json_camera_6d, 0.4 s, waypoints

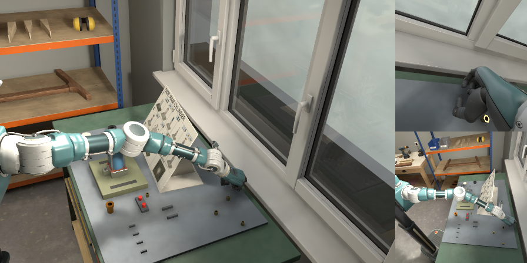R 146 226 1680, -7 65 76, 100 0 9, 14, tips 17 26 106, 17 67 108, 7 44 74, -10 40 66, -21 39 59. Base. Camera 1920, 6 -83 -56
{"arm": {"position": [0.146, 0.226, 1.680], "rotation": [-0.058, -0.762, 0.645, 0.996, 0.001, 0.091], "gripper": 0.014, "thumb": [0.017, 0.026, 0.106], "index": [0.017, 0.067, 0.108], "middle": [0.007, 0.044, 0.074], "ring": [-0.010, 0.040, 0.066], "little": [-0.021, 0.039, 0.059]}, "base": [0.000, 0.000, 0.000]}

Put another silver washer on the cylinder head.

{"arm": {"position": [0.147, 0.244, 1.681], "rotation": [-0.049, -0.760, 0.648, 0.996, 0.007, 0.085], "gripper": 0.015, "thumb": [0.017, 0.026, 0.106], "index": [0.018, 0.067, 0.108], "middle": [0.007, 0.044, 0.074], "ring": [-0.010, 0.040, 0.065], "little": [-0.021, 0.039, 0.059]}, "base": [0.000, 0.000, 0.000]}
